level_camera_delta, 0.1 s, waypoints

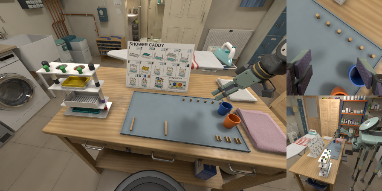R 362 330 382, -20 91 36, 88 1 47, 70. Base. Head 8 42. Camera 492, 0 68 74, 100 0 0

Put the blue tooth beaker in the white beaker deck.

R554529500502511500500 B500500500 E504498
